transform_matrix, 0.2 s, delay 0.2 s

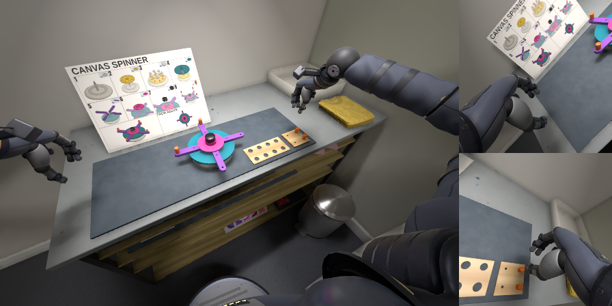R 584 -457 996, 0 0 -100, 98 -20 0, 23, tips 15 28 125, 24 66 126, 7 66 126, -10 40 66, -22 39 59. L 489 261 1035, 0 0 -100, -99 12 0, 49, tips 15 -15 125, 24 -79 125, 7 -79 126, -10 -41 66, -21 -39 59. Base. Camera 125 -25 1360, 64 -22 -74, -32 -95 0
right matrix: 0.195 0.981 0.001 0.584 0.981 -0.195 -0.003 -0.457 -0.003 0.002 -1.000 0.996; gripper: 0.023; thumb: 0.015 0.028 0.125; index: 0.024 0.066 0.126; middle: 0.007 0.066 0.126; ring: -0.010 0.040 0.066; little: -0.022 0.039 0.059
left matrix: -0.124 -0.992 0.001 0.489 -0.992 0.124 -0.004 0.261 0.004 -0.001 -1.000 1.035; gripper: 0.049; thumb: 0.015 -0.015 0.125; index: 0.024 -0.079 0.125; middle: 0.007 -0.079 0.126; ring: -0.010 -0.041 0.066; little: -0.021 -0.039 0.059
base: 0.000 0.000 0.000

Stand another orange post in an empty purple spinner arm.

right matrix: 0.220 0.976 -0.001 0.575 0.976 -0.220 -0.003 -0.484 -0.003 0.000 -1.000 0.938; thumb: 0.015 0.028 0.124; middle: 0.006 0.066 0.125; little: -0.021 0.039 0.059
left index: 0.024 -0.078 0.125; little: -0.021 -0.040 0.059
